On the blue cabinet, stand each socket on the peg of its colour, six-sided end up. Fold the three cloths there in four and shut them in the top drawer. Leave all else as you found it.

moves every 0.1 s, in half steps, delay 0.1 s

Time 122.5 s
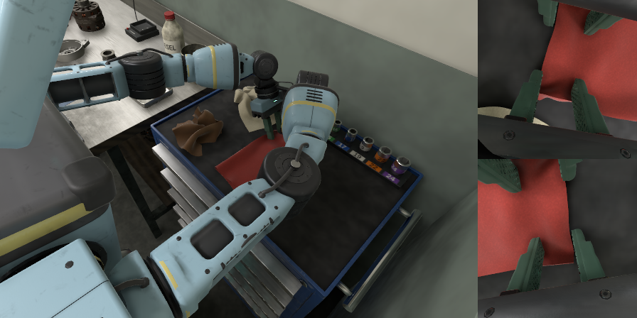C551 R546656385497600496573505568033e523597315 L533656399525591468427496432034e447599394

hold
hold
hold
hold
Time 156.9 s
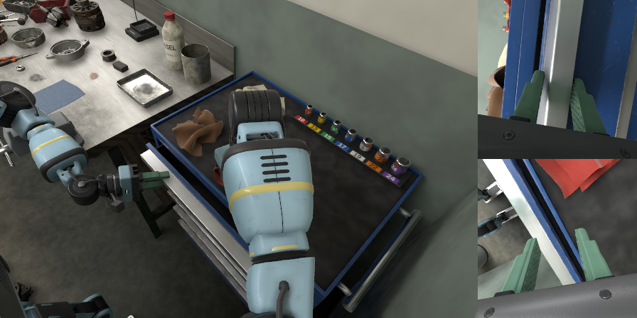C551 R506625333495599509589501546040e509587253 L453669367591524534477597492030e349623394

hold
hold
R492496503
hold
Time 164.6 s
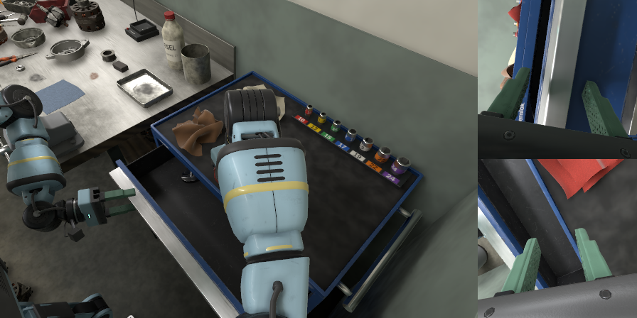C551 R505625333495599509589500546040e509587253 L433669349592518534484598493060e354624393

L497504497499500507500e489504500
L498502496496500510500e487506499
L495508490493500516500
L497506486494502519500
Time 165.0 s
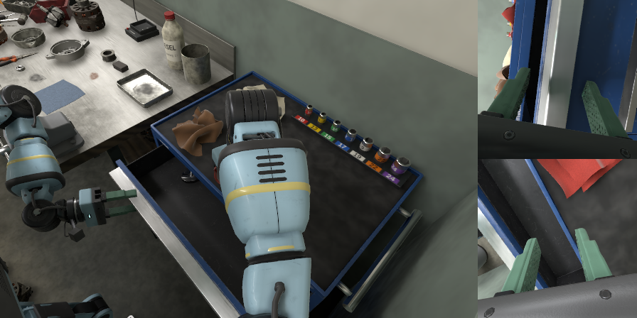C551 R506625333495599509589500546040e509587253 L433670348590526534476597491060e353625393

L499502480492502520500
L504498479492500523500
L505498474492500526500
L500496467491500524500
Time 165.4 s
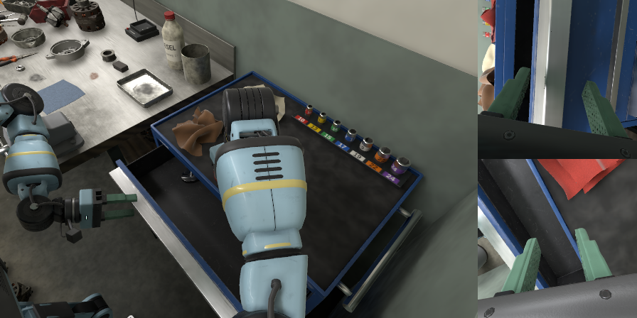C551 R505624333495599509589500546040e509587253 L434669343585543531460590485060e357623393

L496492463492500523500
L496488463492500523500
L498484468491500524500
L499482477491500524500
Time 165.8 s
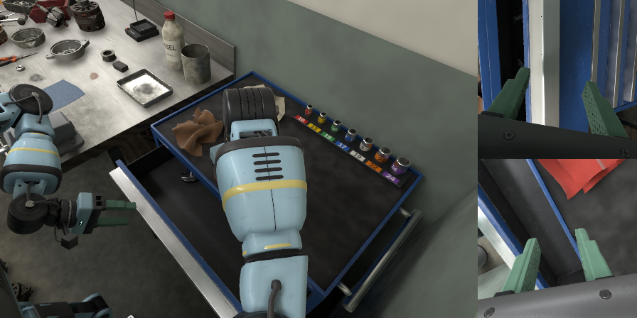C551 R505624333495599509589500546040e509587253 L433667335576559528444581480060e365623392

L501480487492498523500
L503476494491496522500e531472502
L504472498491496522500e534456505
L507466501492496523500e530452506
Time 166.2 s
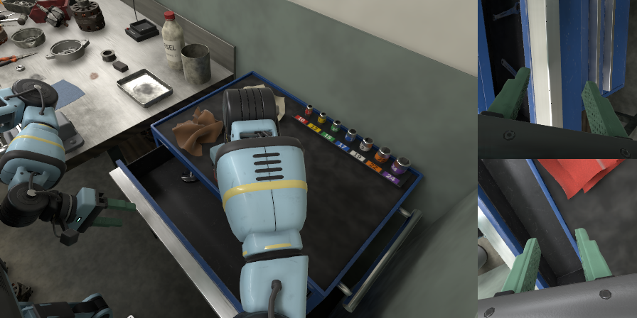C551 R505624333495599509589500546040e509587253 L433661334564573525432569473060e372616392

L509464503491494524500e524458503
L510468507489494523500e520464505
L510470510491494522500e517466505
L510474510491496522500
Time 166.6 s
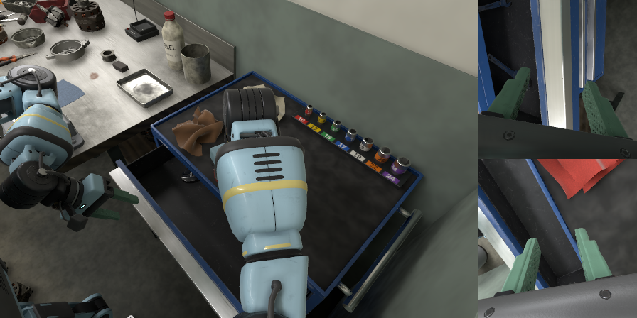C551 R505625333495599509589500546040e509587253 L435655335551583522424556466060e376609393

L512478508491496522494
L510492510489492523500
L512498511489490520484
L515500514489488517500
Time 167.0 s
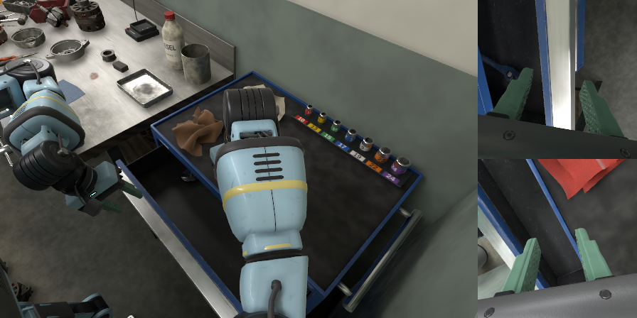C551 R505624333495599509589500546040e509587253 L438651337536592518418540459047e379604393

L516502515489486517489
L519504518489486517500
L522504518489486517489
L523504519488486516500
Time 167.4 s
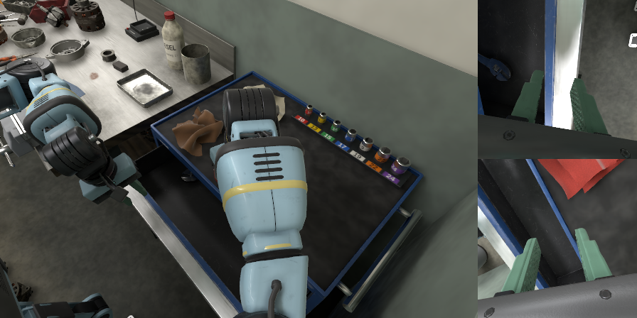C551 R505624333495599509589500546040e509587253 L442651341519597512419523446021e381603392

L523504522488486516490
L525504523489486517500
L526504525491488516496
L523506522492488512500
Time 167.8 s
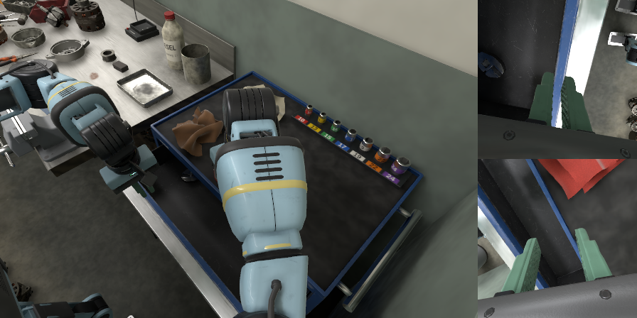C551 R505624333495599509589500546040e509587253 L448652346506600504423507437003e384603390

L520506519493490510495
L515504514495494509500
L510502510496496504500
L506502505499498501500
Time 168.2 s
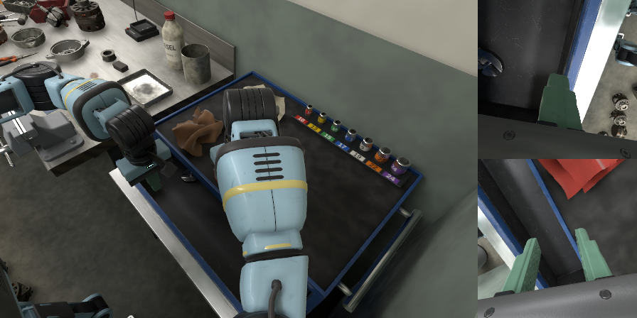C551 R505624333495599509589500546040e509587253 L451653349500600500426500432000e386604389

hold
hold
L500510500
L501520499
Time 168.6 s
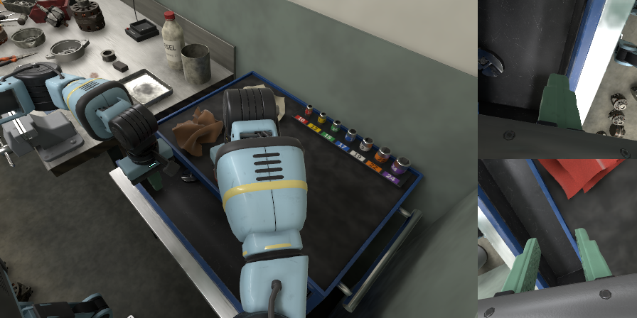C551 R505624333495599509589500546040e509587253 L451654349499600500426500432000e386604389

L501532499
L503540497
L501546496
L501546496
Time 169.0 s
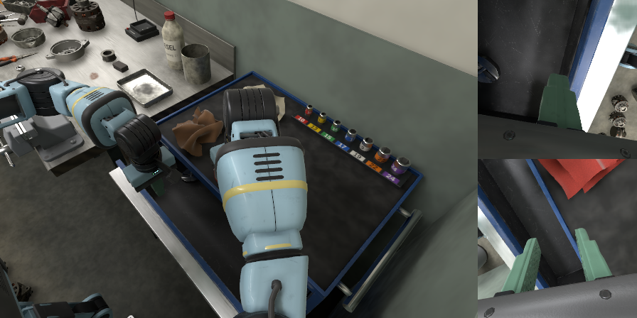C551 R505625333495599509589500546040e509587253 L452662349499600500426499432000e386609388

L500540497
L497532494e499510499
L485520483e494506500
L472510474e490508502
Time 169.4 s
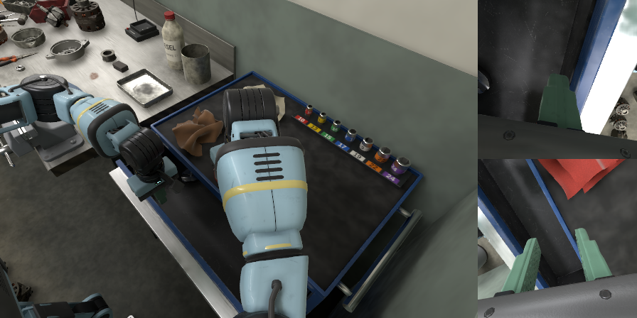C551 R505625333495599509589500546040e509587253 L450670347499600500426499432000e386612387

L468504473
L464502469499500501500
L468502473
L474502478
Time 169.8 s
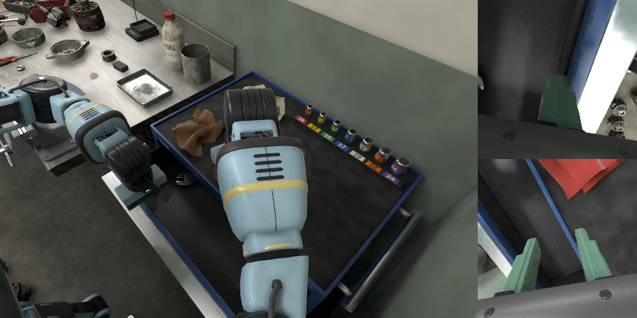C551 R505625333495599509589500546040e509587253 L444670341500600500427500432000e384613388

L478502482
L483502486
L487502491
L490502493
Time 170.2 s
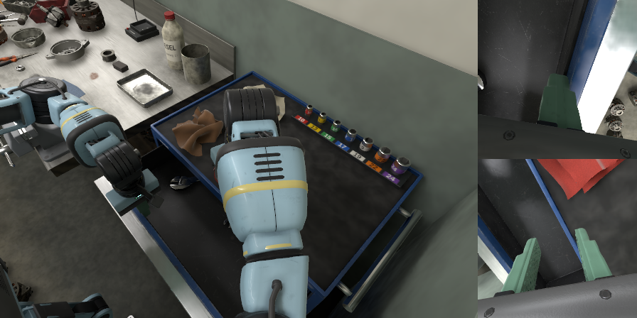C551 R505625333495599509589500546040e509587253 L442670338500600500427500432000e383614388

hold
hold
hold
R500498500 L499492499
R503498500 L501482501
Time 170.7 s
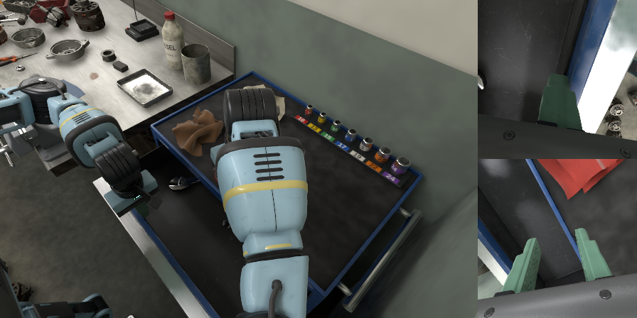C551 R505625333495599509589500546040e509587253 L441669338499600500427500432000e383614388

R507496498500502500500 L509464505
R508496497 L516454509
R514496497500502500500 L527444515
R516494498500504500500 L535436519
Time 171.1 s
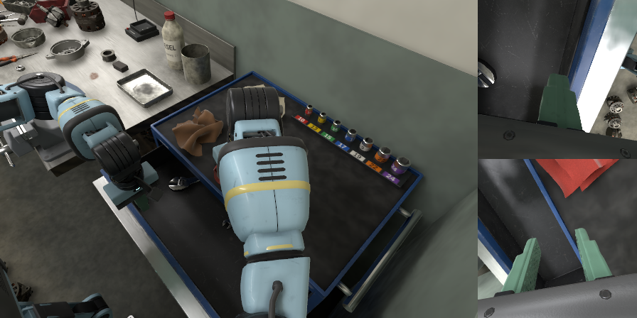C551 R507624332495599509589500545040e509586253 L445659340500600500427500432000e385609388

R516494498500504500500 L542434520
R514494497500504500500 L547440520500500500510
R515494495 L552452521497496497508
R517494497500502500500 L555462524494492495514e521472492
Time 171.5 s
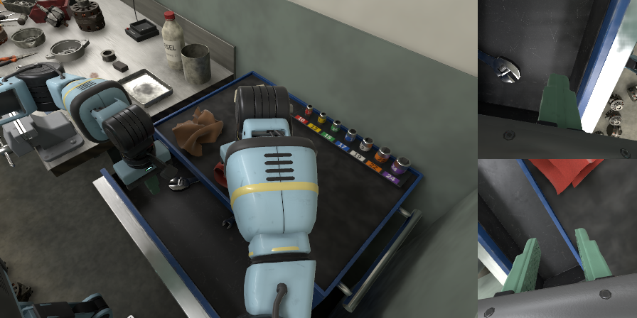C551 R511622332496599509591500542040e510586252 L455646345500600499428499431007e391601386

R516494498500504500500 L560466526494488492500
R516494498 L563468526494486492513
R517494497500504500500 L567470528494486492500
R515494495 L572474529494488492507
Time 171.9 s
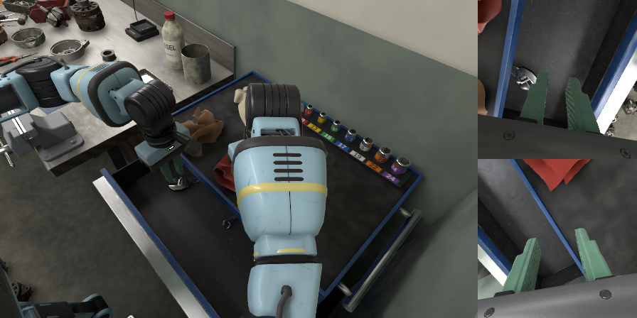C551 R514621331496599509592500540040e510585252 L469639351506600494435499424021e396597384

R514494497500504500500 L575478532493488490500
R516494498 L575482532493488490505
R513496498500502500500 L567490528494488492500
R510496498500502500500 L557494524496490493500
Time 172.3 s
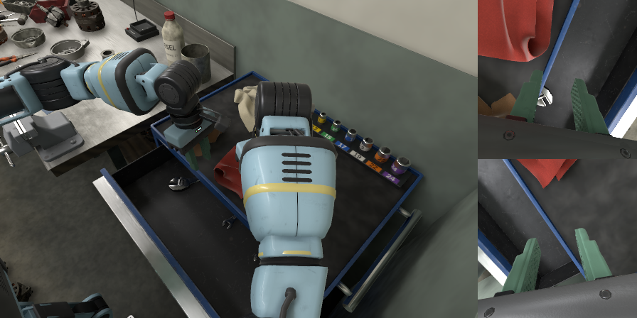C551 R517620330496599509593500538040e510584252 L485636357512599489442499419033e403594377

R507496498 L544496520498494496500
R506496500 L532498513500496494500
L516500507
L503500503500498500503
